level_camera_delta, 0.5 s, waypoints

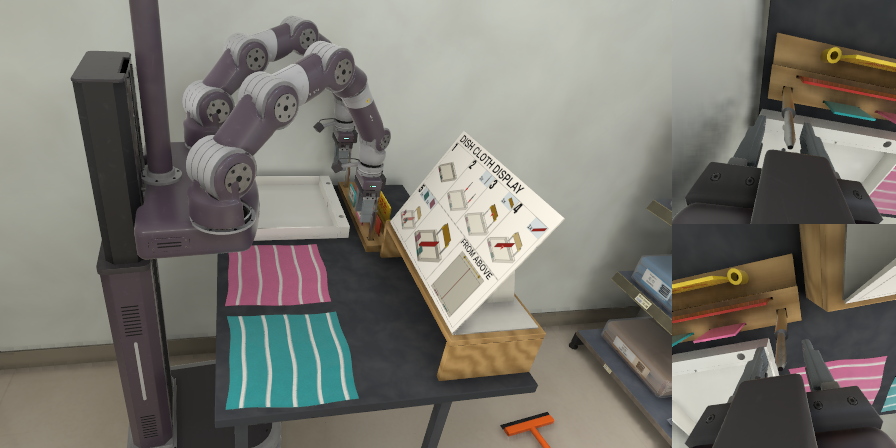R 137 657 1156, -2 100 0, 20 0 -98, 50. L 75 658 1477, 0 100 0, 20 0 -98, 50. Base. Camera 767, 5 52 85, 100 -9 0

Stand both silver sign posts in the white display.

R532506506500500499500 L530506508500500499499 B500500500
